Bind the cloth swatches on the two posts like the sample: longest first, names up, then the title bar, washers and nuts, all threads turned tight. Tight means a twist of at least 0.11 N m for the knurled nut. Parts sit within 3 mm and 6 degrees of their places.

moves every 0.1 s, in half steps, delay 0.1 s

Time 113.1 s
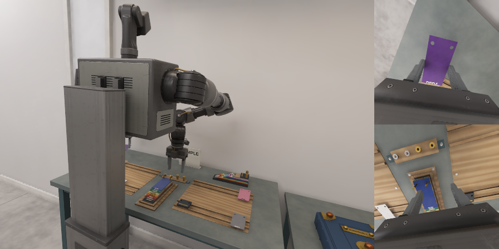C512 R498612503500600501592500462068e553517507 L395619601500600501600500495057e356511573

R617500508 L571496406497508499500e522498507
R614500507 L571498406499508498500
R612500508 L570500407499508498500
R611500507 L570500407500508500500
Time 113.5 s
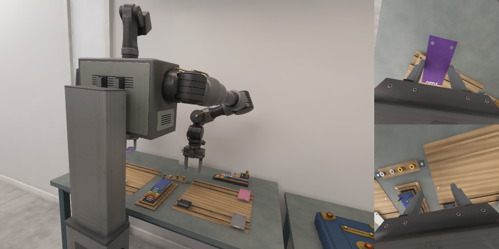C512 R521612505499600500592501462068e573513491 L409618582500600501599500489057e361511574

R614500507 L571500406498508501500
R614500507e556478426 L572500407500510500500
R615500509e546476432 L571500406499510498500e581516508
R612500508e538482438 L571500406499508498500
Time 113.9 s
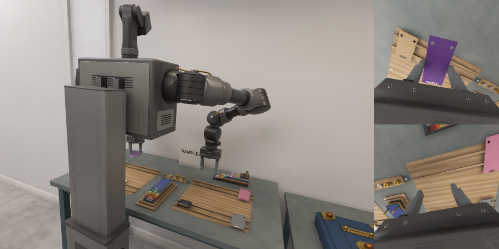C512 R544612507499600500592501462068e585508476 L424618563500600501599500483057e375515576

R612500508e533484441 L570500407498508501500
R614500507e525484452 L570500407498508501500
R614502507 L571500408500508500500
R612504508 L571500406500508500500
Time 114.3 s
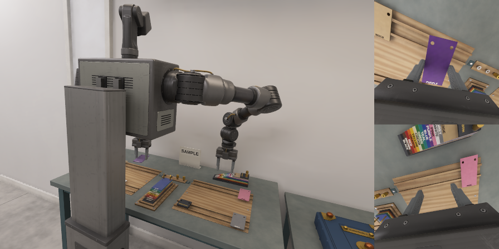C512 R567612509499600500592501462068e590505466 L438618545500600500598500478057e395519576

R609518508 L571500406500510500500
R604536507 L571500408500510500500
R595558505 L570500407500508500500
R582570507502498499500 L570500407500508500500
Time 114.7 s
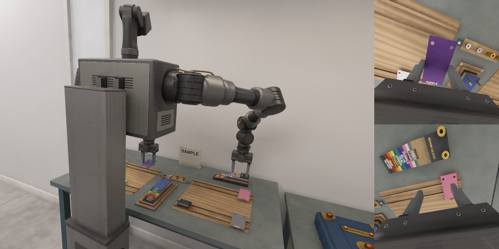C512 R588619511499600500592501462068e591509464 L453618526500600500596500472057e419524569

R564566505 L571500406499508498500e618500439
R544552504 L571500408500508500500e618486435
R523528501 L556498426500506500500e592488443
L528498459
